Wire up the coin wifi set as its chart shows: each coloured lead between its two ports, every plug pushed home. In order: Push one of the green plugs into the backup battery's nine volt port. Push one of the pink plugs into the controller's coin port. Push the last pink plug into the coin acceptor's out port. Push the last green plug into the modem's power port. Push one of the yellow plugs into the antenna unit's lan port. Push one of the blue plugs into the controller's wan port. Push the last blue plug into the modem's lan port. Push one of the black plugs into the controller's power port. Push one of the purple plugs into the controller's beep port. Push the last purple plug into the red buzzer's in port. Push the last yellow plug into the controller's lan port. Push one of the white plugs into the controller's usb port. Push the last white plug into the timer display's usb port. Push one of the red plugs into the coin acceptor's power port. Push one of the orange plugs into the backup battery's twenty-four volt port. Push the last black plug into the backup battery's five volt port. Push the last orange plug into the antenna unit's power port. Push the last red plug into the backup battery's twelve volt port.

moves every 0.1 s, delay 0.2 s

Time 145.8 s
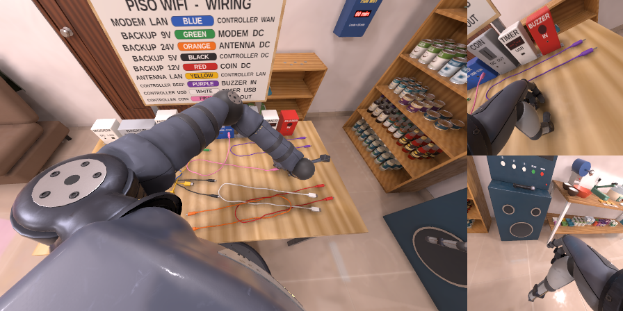C554 R646615255516594530588500452072t515488623i515606624m506543574r490540566l479539560e629550177 L564657343517599504527500404011t517471606i517434608m506456574r490460566l479461559e499567338 E533554

L496481499
L492479498
L490481497
L490484497
L493491499
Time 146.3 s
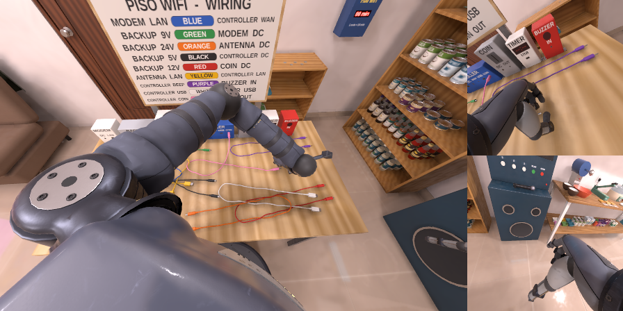C554 R646615255516594530588500452072t515488623i515606624m506543574r490540566l479539560e629550177 L563650342517598505527500404011t517471606i517434608m506456574r490460566l479461559e496563340 E533554

hold
hold
hold
hold
L493500498500502500500
L484499497500504500500
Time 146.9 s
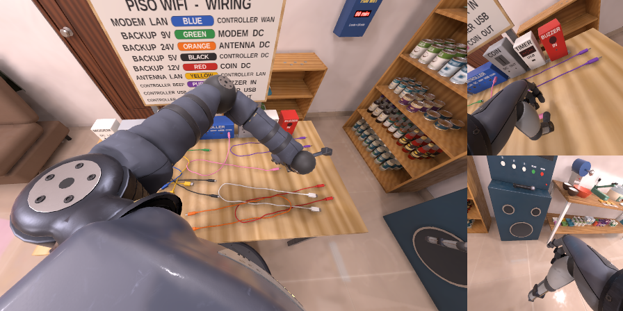C554 R646615255516594530588500452072t515488623i515606624m506543574r490540566l479539560e629550177 L560645342517598505527500404011t517471606i517434608m506456574r490460566l479461559e494559342 E533554

L473498496500505501500
L467498495500506501500
L470498496500506500500
L479499497499505500500
L490499498
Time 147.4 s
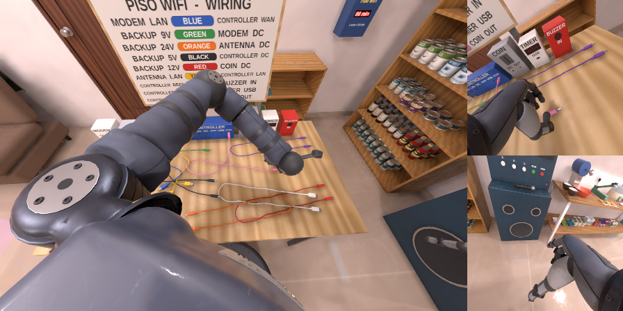C554 R646615255516594530588500452072t515488623i515606624m506543574r490540566l479539560e629550177 L550645340516599504520500402011t517471606i517434608m506456574r490460566l479461559e486557345 E533554

L497500499
hold
hold
hold
L504506501
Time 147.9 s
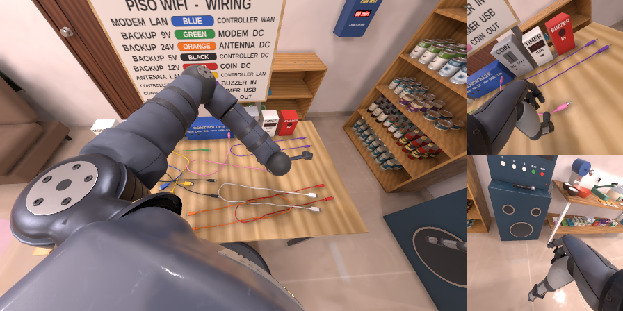C554 R646615255516594530588500452072t515488623i515606624m506543574r490540566l479539560e629550177 L544645339516599502516499401011t517471606i517434608m506456574r490460566l479461559e481556347 E533554

L509513502501500499500
L512519502
L512521502
L508518502
L502515501
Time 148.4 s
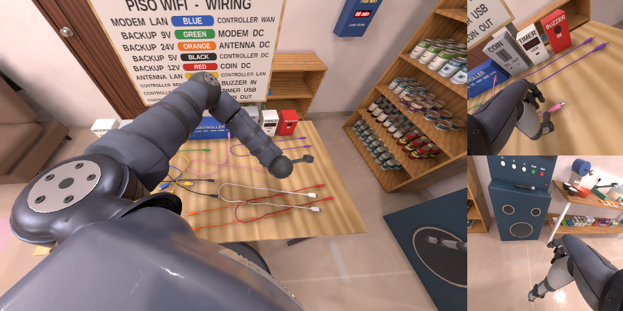C554 R646615255516594530588500452072t515488623i515606624m506543574r490540566l479539560e629550177 L549652340517599503516500401011t517471606i517434608m506456574r490460566l479461559e485561345 E533554

L500512500
L499509500
L500504500
hold
hold
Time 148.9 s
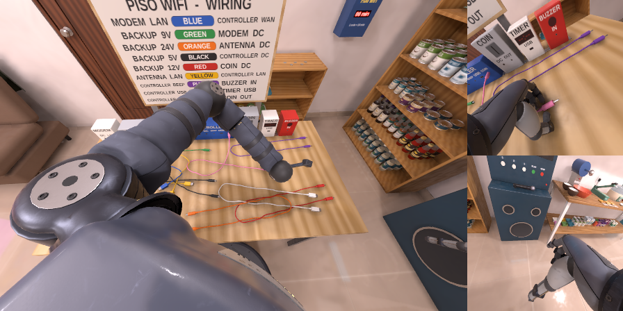C554 R646615255516594530588500452072t515488623i515606624m506543574r490540566l479539560e630550177 L550657341517598503516500401011t517471606i517434608m506456574r490460566l479461559e487565344 E533554

Lt500497500i500504500
Lt500496500i500505500
hold
Li500505500
L499502500i500505500
Lt500498501
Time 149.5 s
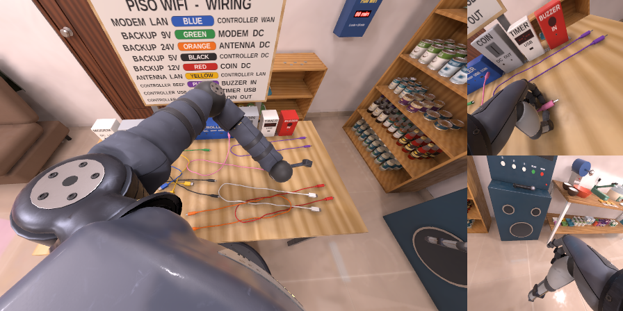C554 R646615255516594530588500452072t515488623i515606624m506543574r490540566l479539560e630550177 L550657341517598503516500401006t517468606i518438608m506456574r490460566l479461559e487565344 E533554

Lt500497501i500505501
Lt500496500i500500501
Lt500499499i500502499
Lt501496498i501504497m500500497r500500497l500499498
Lt501494497i502507496l501500497
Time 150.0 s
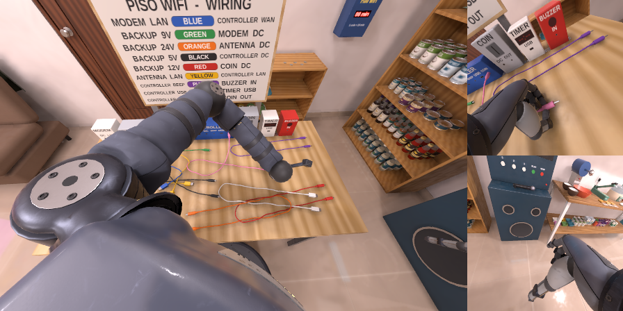C554 R646615256516594530588500452072t515488623i515606624m506543574r490540566l479539560e630550178 L550657341517598503516500401002t517466607i518443608m506456574r490460566l479461559e487565345 E533554

Lm500500497r500500497l501499497
Lt500493497i501507497m500500497r500500497l501499498
Lm500500497l500500498
Lm500500497r500500497l500500498
Lt501492497i501508496m500500497l500500498
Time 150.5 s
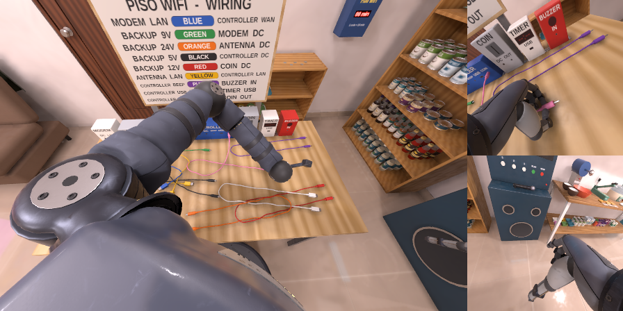C554 R646615255516594530588500452072t515488623i515606624m506543574r490540566l479539560e630550177 L550657341517598503516500401000t518465605i519444607m506456569r490460562l479460555e487565344 E533554

L499498500t502490496i502510495m500500497r500499497l500499498
L499493500500499500500t501490495m500500497l500499498
L499485501500498500500t501491496m500500497r500499498l500499498
L498481501500496500500t501494498i499506497m500499498r500499498
L496481503500491499500t501496499i498505498m500499498l500499499
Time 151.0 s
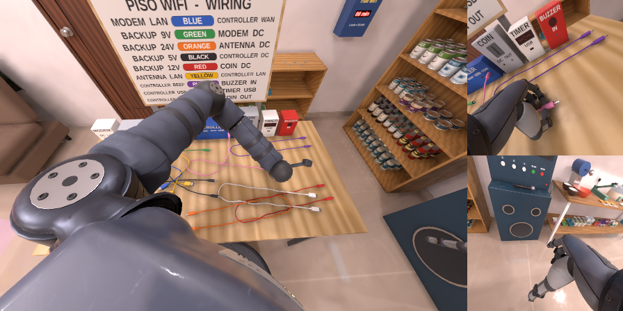C554 R646615255516594530588500452072t515488623i515606624m506543574r490540566l479539560e630550177 L549656340517598503516500401000t518465606i521444607m506456565r490459558l478459553e487564344 E533554

L494485505500487499500r500499499
L492489508501483499500t501495497r500498499
L491491509501481499500
L490494508501481499500
L490495508501481499500
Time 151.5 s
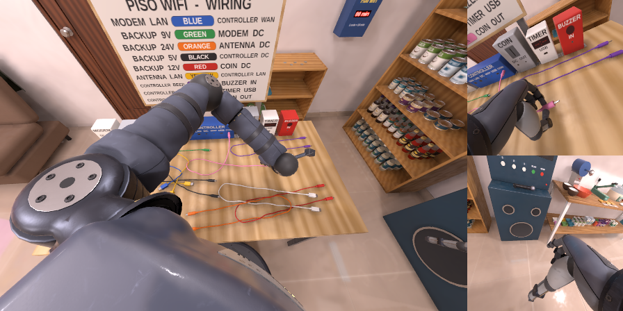C554 R646615255516594530588500452072t515488623i515606624m506543574r490540566l479539560e630550177 L547647343518598507534500406001t518466606i518444608m507455562r490458556l478458551e485561345 E533554

L490497508501481499500
L491499508501480499500
L490500508501480499500
L491499508501481499500
L491499509501481499500
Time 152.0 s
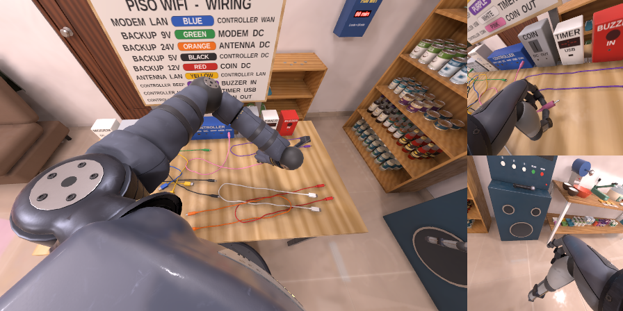C554 R646615255516594530588500452072t515488623i515606624m506543574r490540566l479539560e630550177 L541645348516598515568501426001t518466606i518444608m507455562r490457556l478458551e485563345 E533554

L491499508501481499500
L490499508501481499500
L491499509502481499500
L491499509502481500500e503500499
L491499508501481500500e504493500
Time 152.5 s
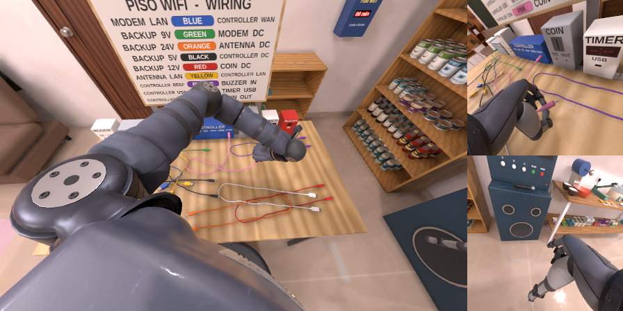C554 R646615255516594530588500452072t515488623i515606624m506543574r490540566l479539560e629550177 L537645352512597521587500451001t518466606i518444608m507455562r490457556l478458551e484566345 E533554

L491498508501480500500e503494500
L491498509502481500500e502494500
L491499510502482500500e505494499
L492499512501483500500e501496500
L494499516501487500500
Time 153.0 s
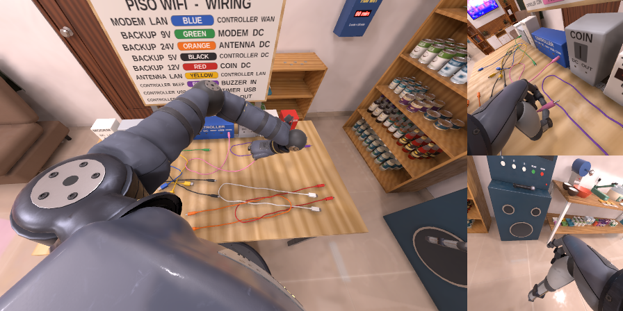C554 R646615255516594530588500452072t515488623i515606624m506543574r490540566l479539560e629550177 L532644357504596527599501485001t518466606i518444608m507455562r490457556l478458551e486564345 E533554

L495500519500492500500
L497499518
L498500513
L499500507501500500500
hold
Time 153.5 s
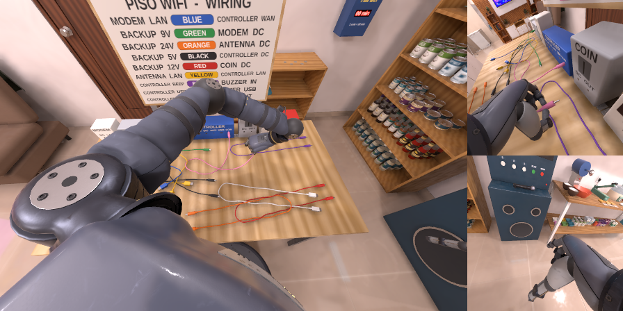C554 R646614255516594530588500452072t515488623i515606624m506543574r490540566l479539560e629550177 L529643366498596528600500505001t518466606i518444608m507455562r490457556l478458551e486563345 E533554

hold
hold
hold
L499501507498500499500
L499504516495499499500
L499506523493498499500
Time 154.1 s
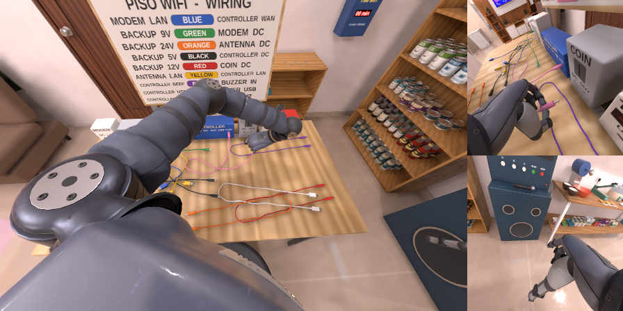C554 R646614255516594530588500452072t515488623i515606624m506543574r490540566l479539560e629550177 L529643368498596529600500505001t518466606i518444608m507455562r490457556l478458551e486563345 E533554

L500507525492499499500
L499505523494499499500t501494498i502507496
L499502517497500500500t501493497i502508495
L499500512499500500500t501491496i502509494
L500500508t501495498i500505497
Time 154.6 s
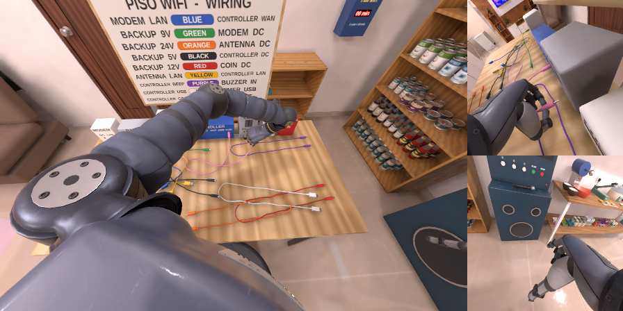C554 R646614255516594530588500452072t515488623i515606624m506543574r490540566l479539560e629550177 L528646378499598518600500507001t518466606i519444608m507455562r490457556l478458551e489566343 E533554

L500500505
L499500504
L499500503
Lt501494497i501507496
Lt502493497i502508496
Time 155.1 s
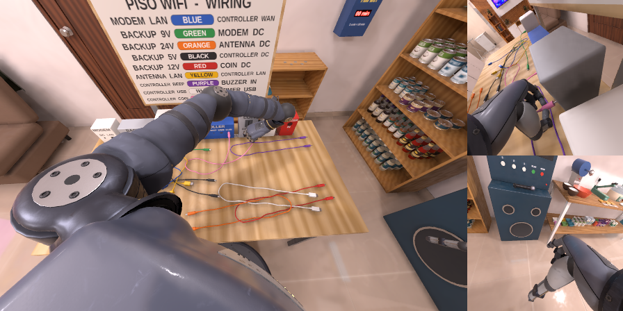C554 R646614255516594530588500452072t515488623i515606624m506543574r490540566l479539560e629550177 L528646382499599516600500507001t517466606i519444608m507455562r490457556l478458551e491567342 E533554

Lt502491496i502509495
Lt502488494i502511493m500500501
Lt503483490i503516488r500500501
Lt503482490i502518487
L500499504t504482490i501518487r499500500
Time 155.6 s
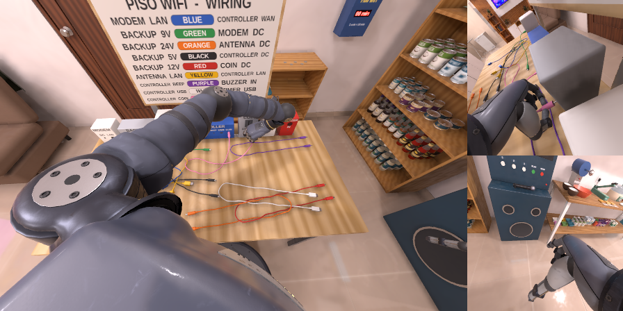C554 R646614255516594530588500452072t515488623i515606624m506543574r490540566l479539560e629550177 L528646382499599517600500507000t517465606i521444608m507455562r490457556l478458551e491567342 E533554

L500499505
L500499507
L500499509
L500499511
L500499513
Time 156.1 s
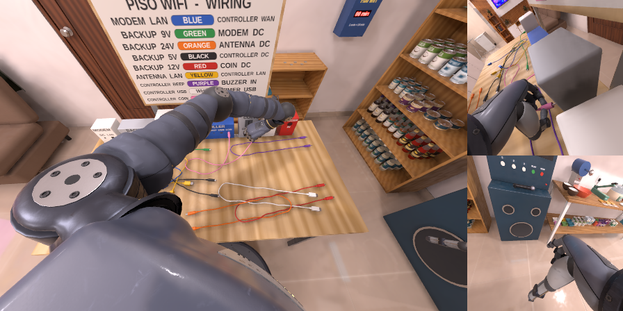C554 R646614256516594530588500452072t515488623i515606624m506543574r490540566l479539560e630550178 L529646383499599517600500507000t515464605i519444608m506455563r489457556l478458551e492567342 E533554

L500499514
L500499513
L499499511
L499498508
hold
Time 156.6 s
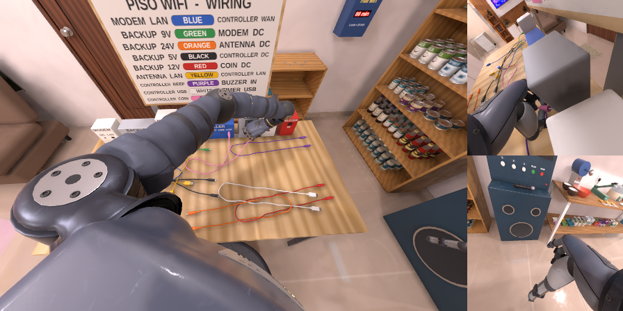C554 R646614256516594530588500452072t515488623i515606624m506543574r490540566l479539560e630550178 L529646387499599517600500507000t508462604i519445608m507455563r489457556l478458551e494568341 E533554

L500499504t513483491i503516489m500500499
hold
hold
Lt514482490
hold
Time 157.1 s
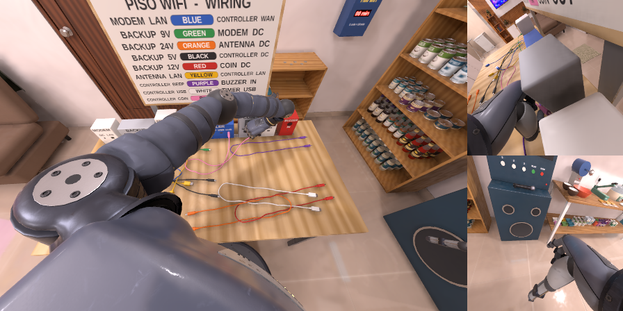C554 R646614255516594530588500452072t515488623i515606624m506543574r490540566l479539560e629550177 L529646388499599517600500507000t507463604i520447607m507455562r489457556l478458551e495568340 E533554

L500500502
L501500502
L501500503
L500499504t515482490
L500500505
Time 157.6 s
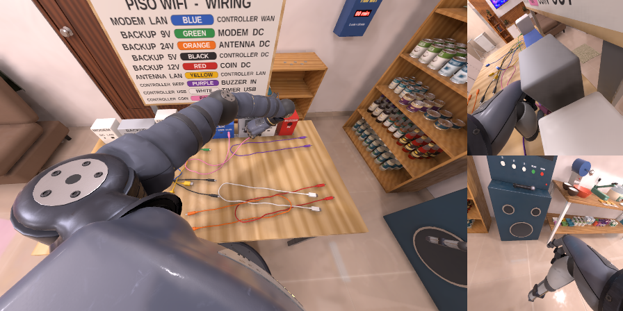C554 R646614255516594530588500452072t515488623i515606624m506543574r490540566l479539560e629550177 L529646388499599517600500507000t507462604i520447608m507455562r489457556l478458551e495568340 E533554

L500500506
L498500506
R500500501 L498499506
L498499506t516482489
R500500502 L498499506
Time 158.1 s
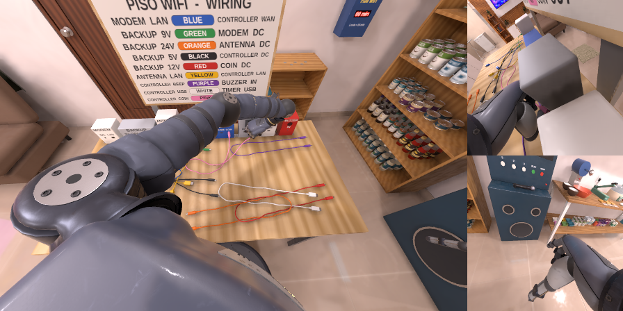C554 R646614256516594530588500452072t515488623i515606624m506543574r490540566l479539560e629550178 L530646389499599517600500507000t507462604i520447608m507455562r489457556l478458551e497569339 E533554

hold
hold
hold
L497498506t517481489i503515489
L497497506
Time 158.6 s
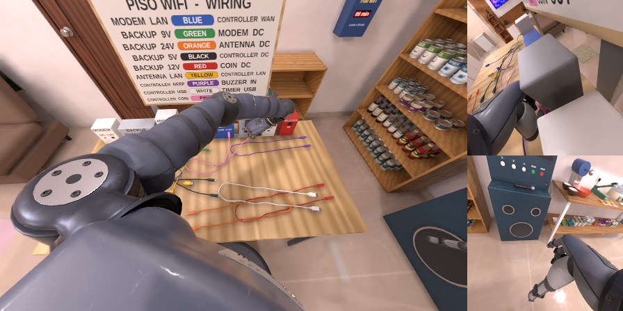C554 R646614256516594530588500452072t515488623i515606624m506543574r490540566l479539560e629550178 L530646389499599517600500507000t507462604i520447608m507455562r489457556l478458551e496569340 E533554

L496498506
L494500506
L495502507
L497502507
L499500507
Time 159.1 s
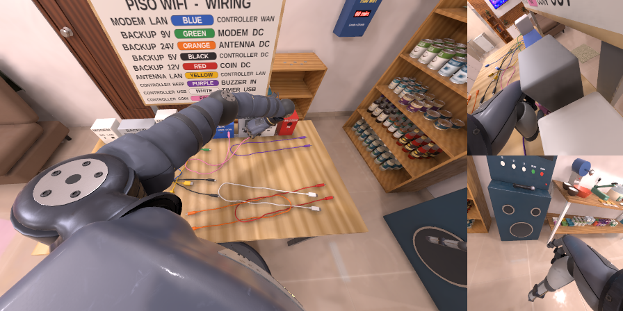C554 R646614256516594530588500452072t515488623i515606624m506543574r490540566l479539560e629550178 L529646388499599517600500506000t507462604i519447608m507455562r489457556l478458551e495568340 E533554

R499500502 L499499507
L498499507
L497499507
hold
hold
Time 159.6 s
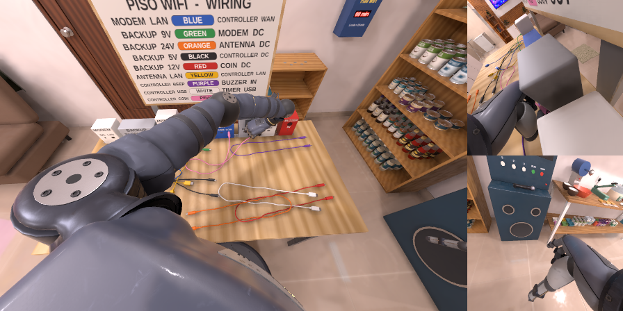C554 R646614256516594530588500452072t515488623i515606624m506543574r490540566l479539560e629550178 L529646389499599517600500506000t507462604i519447608m507455562r489457556l478458551e496569340 E533554

L497499504t518483490i503512491
L497499500t517485492i502511492
L498500497t517486493i502510493
L498500494t516487493i502509493
L498500491
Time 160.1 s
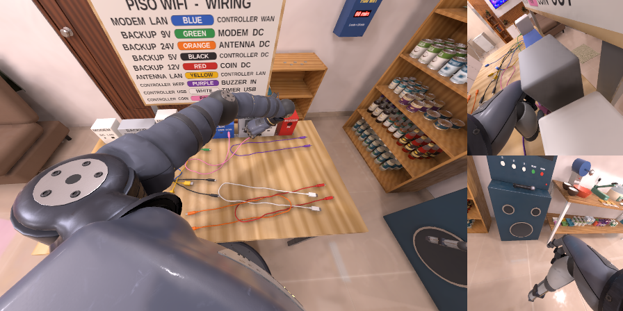C554 R646614256516594530588500452072t515488623i515606624m506543574r490540566l479539560e629550178 L529646388499598517600500506000t508463604i519447608m507455562r489457556l478458551e495568340 E533554

L497500489t513487494
L497500488
L499499488t509488494i502511493
L500498484501499500500
R501500499 L500497480503500500500t500492496i501507496
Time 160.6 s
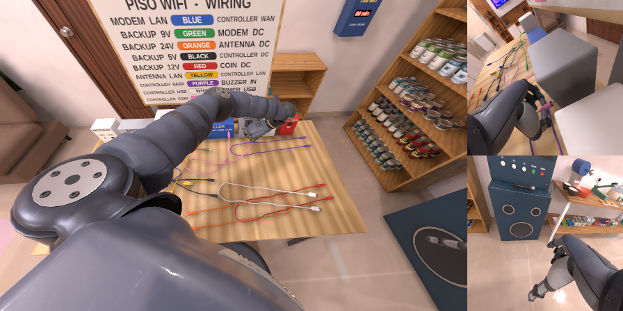C554 R646614256516594530588500452072t515488623i515606624m506543574r490540566l479539560e629550177 L529646383499598517600500507000t518464606i519444608m507455562r489457556l478458551e492567342 E533554

L500495477505500500500t498495498i501505497r500500499
L499493475506500501500t497495498
L498494478506500501500
L498496483505500500500
L499498491
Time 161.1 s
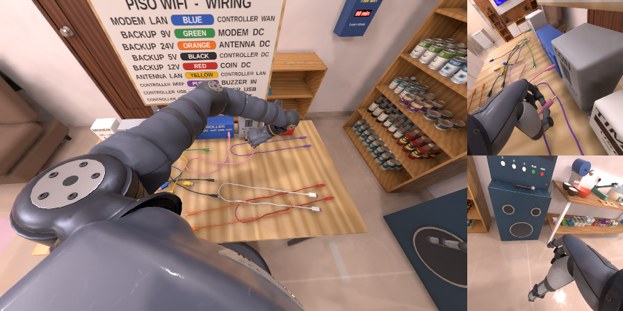C554 R646614255516594530588500452072t515488623i515606624m506543574r490540566l479539560e629550177 L529644372499597524600500507001t519465606i518444609m507455562r489457556l478458551e487564344 E533554

hold
R499500501 L499500499
hold
hold
Lt499494497
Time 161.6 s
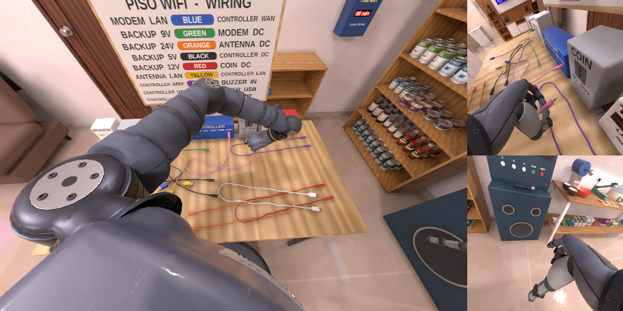C554 R646614255516594530588500452072t515488623i515606624m506543574r490540566l479539560e629550177 L528643368499596529600499507001t518465606i518444609m507455562r490457556l478458551e486563345 E533554

L500499500500499501500
L500500498500497501500
L499500496499494500500
L496500493499490500500
L494500490499486500500
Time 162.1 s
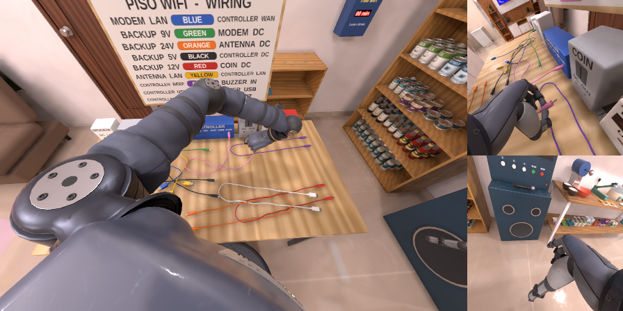C554 R646614255516594530588500452072t515488623i515606624m506543574r490540566l479539560e630550177 L528643367497596528600500509000t516465606i518444609m507455562r490457556l478458551e486563345 E533554

L494501487499483500500e501500499
L494501487498482499500e501496500
L495501487499481499500e499498501
L494501487499481500500
L494501488498482499500
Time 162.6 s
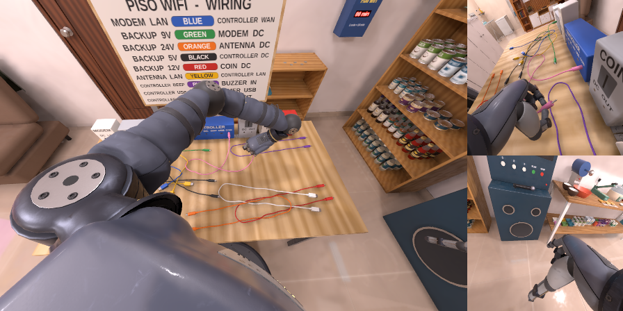C554 R646615255516594530588500452072t515488623i515606624m506543574r490540566l479539560e630550177 L525644362491596525594500534000t516465606i518444609m507455562r490457556l478458551e486564344 E533554

R500499500 L494500488498482499500
L493501487498482499500
L494500487499482499500
L494501487499482499500
L494501487498481499500
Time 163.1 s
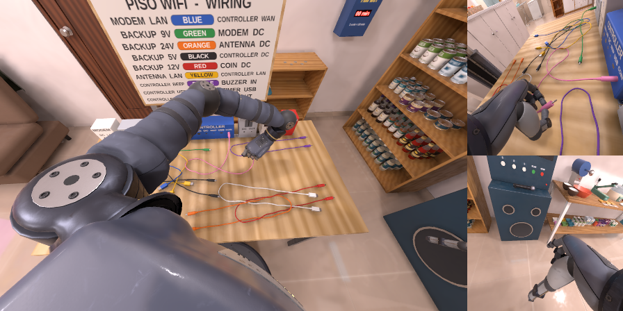C554 R646614255516594530588500452072t515488623i515606624m506543574r490540566l479539560e630550177 L522643355485597518577500564000t516465606i518444609m507455562r490457556l478458551e482565346 E533554

L494501488498481498500
L494500488499482498500
L494501488499482499500
L493501487499482499500
L494501487499482498500
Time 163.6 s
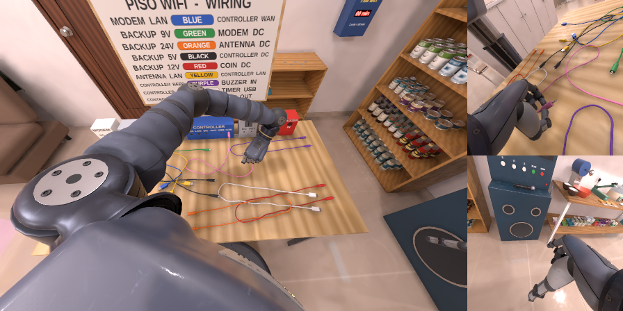C554 R646614255516594530588500452072t515488623i515606624m506543574r490540566l479539560e629550177 L519644348482598511551500586000t516465606i518444609m507455562r490457556l478458551e474567347 E533554

L494502488500483498500
L495508490500485499500
L496514493499489499500t500495497
L498520496499494499500
L499523499
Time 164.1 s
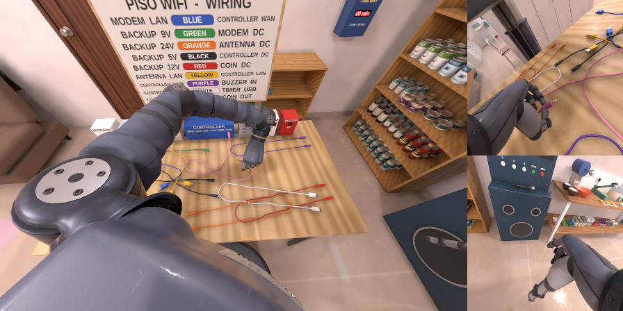C554 R646614255516594530588500452072t515488623i515606624m506543574r490540566l479539560e630550177 L516646341482598505522499597000t516465606i518444609m507455562r490457556l478458551e464569348 E533554

L500520500
L500514500
hold
hold
Li501507496
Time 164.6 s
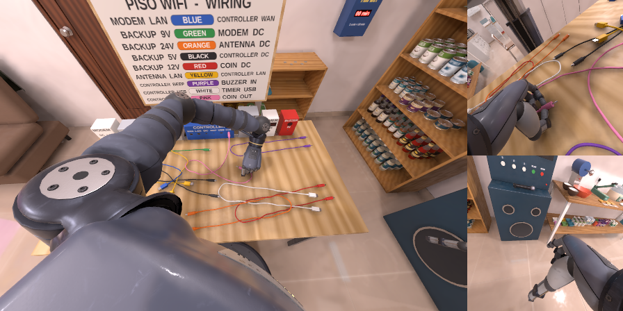C554 R646614255516594530588500452072t515488623i515606624m506543574r490540566l479539560e629550177 L515656340482598503517500599000t515465605i518444608m507455562r490457556l478458551e464575347 E533554

L500501500
hold
Li501506497
Lt500494497i501507496
Lt500495498i501506497
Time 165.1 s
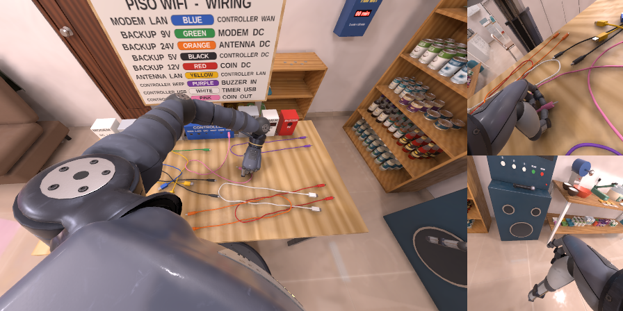C554 R646614255516594530588500452072t515488623i515606624m506543574r490540566l479539560e629550177 L515656340483598503517500599000t515465605i519444608m507455562r490457556l478458551e464575347 E533554

Lt500498499i500502499
Lt500501500i500499500
Lt500503501i500498500
Lt500504501i500497499
Lt500505501i499496500
